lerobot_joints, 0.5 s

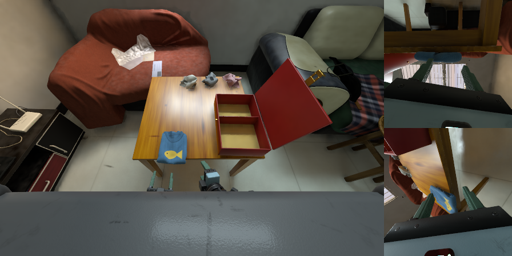R joints 45 32 -81 119 -29 -69 -5, 353 -52 607, 72 24 -65, -67 0 -75, 69. L joints 20 29 -62 100 -82 -62 93, 342 140 570, 97 0 -26, 6 97 24, 70. Torso joints 331. Base. Head 0 58. Camera 207 0 1217, 53 0 -85, 0 -100 0
{"right_j1.pos": 45.0, "right_j2.pos": 32.2, "right_j3.pos": -80.6, "right_j4.pos": 119.2, "right_j5.pos": -29.0, "right_j6.pos": -69.3, "right_j7.pos": -5.3, "right_grip.pos": 63, "left_j1.pos": 19.7, "left_j2.pos": 29.0, "left_j3.pos": -62.2, "left_j4.pos": 99.9, "left_j5.pos": -82.3, "left_j6.pos": -61.8, "left_j7.pos": 92.5, "left_grip.pos": 64, "t1.pos": 331.2, "forward.pos": 0.0, "left.pos": 0.0, "turn_left.pos": 0.0, "pan.pos": 0.0, "tilt.pos": 58.1}

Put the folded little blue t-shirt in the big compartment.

{"right_j1.pos": 41.8, "right_j2.pos": 26.7, "right_j3.pos": -83.1, "right_j4.pos": 109.1, "right_j5.pos": -46.8, "right_j6.pos": -66.3, "right_j7.pos": 1.6, "right_grip.pos": 63, "left_j1.pos": 21.4, "left_j2.pos": 31.0, "left_j3.pos": -64.3, "left_j4.pos": 96.7, "left_j5.pos": -86.9, "left_j6.pos": -63.2, "left_j7.pos": 80.7, "left_grip.pos": 64, "t1.pos": 331.1, "forward.pos": 0.2, "left.pos": -0.1, "turn_left.pos": 0.0, "pan.pos": 0.0, "tilt.pos": 58.1}
